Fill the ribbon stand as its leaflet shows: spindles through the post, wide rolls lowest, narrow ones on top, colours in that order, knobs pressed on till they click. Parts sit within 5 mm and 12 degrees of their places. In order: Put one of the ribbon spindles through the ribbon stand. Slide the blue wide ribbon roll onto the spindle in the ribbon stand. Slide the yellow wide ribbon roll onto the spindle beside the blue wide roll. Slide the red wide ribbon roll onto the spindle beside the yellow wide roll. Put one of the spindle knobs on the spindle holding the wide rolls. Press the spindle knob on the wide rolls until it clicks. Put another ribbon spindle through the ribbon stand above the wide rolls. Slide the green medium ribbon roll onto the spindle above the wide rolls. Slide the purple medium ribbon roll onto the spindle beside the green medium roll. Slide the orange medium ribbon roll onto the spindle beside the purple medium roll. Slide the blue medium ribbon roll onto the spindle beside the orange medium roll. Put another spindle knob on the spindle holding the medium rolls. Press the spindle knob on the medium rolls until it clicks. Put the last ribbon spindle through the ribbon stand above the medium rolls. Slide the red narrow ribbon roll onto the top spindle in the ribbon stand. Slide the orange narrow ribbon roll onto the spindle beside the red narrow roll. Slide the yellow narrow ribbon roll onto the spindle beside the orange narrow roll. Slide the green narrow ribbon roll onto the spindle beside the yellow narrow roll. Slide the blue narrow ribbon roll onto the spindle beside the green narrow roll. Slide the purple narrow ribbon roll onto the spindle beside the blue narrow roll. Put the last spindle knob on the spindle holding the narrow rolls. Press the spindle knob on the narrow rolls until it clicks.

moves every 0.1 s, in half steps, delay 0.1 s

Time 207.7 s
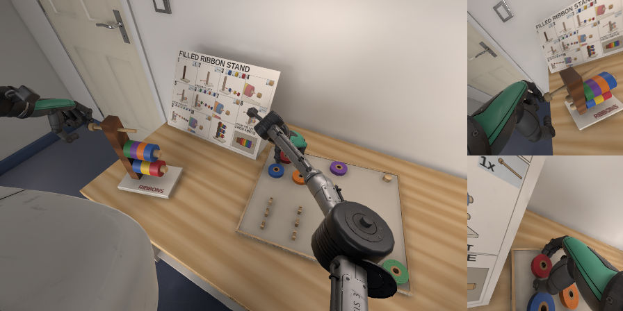C547 R542640385500600500586500552057t515511625i524583625m506583625r490540566l479539559e543587289 L397594370518598496475501403019t517476606i517429608m506456574r490460566l478461559e339571280

L538498492
L530496493
L520498495
L512498497
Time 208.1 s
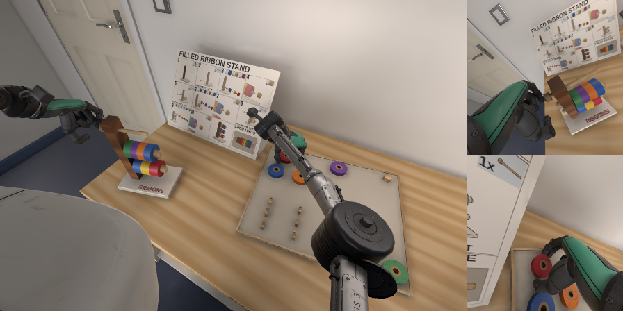C547 R542640385500600500586500552057t515511625i524583625m506583625r490540566l479539559e543587289 L404594369518598496475500403019t517476606i517429608m506456574r490460566l478461559e340571282

hold
hold
hold
Rt500505500i500494500m500495500
hold
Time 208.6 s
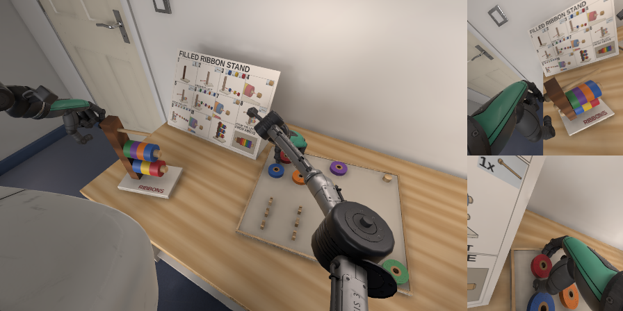C547 R542640385500600500586500552055t515512625i524581625m506581625r490540566l479539559e543587289 L405594368518598496475500403019t517476606i517429608m506456574r490460566l478461559e340571282

Ri500495500m500495500
Rt500504500i500496500m500495500
Rt500502500i500499500m500499500
Rt500509499i499497500m500497499r500500498l500500498
Rt501516497i499494499m500494498r500500497
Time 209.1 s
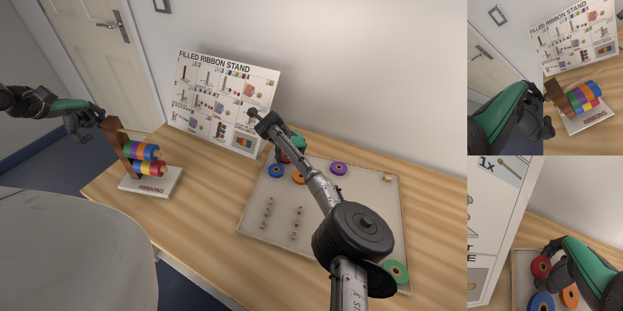C547 R542640385500600500586500552047t515515625i524577625m506577626r490540566l479539559e543587289 L405594368518598496475500403019t517476606i517429608m506456574r490460566l478461559e340571282

Rt501517497i499493499m500492498r500500497l501500497
R502488500500500502500t501518497i499490499m500490498r500500497 L502500498
R502466500502500506500t501517497r500500497l501501498 L504500498
R498440498503500512500r500500497l500500498e520472493
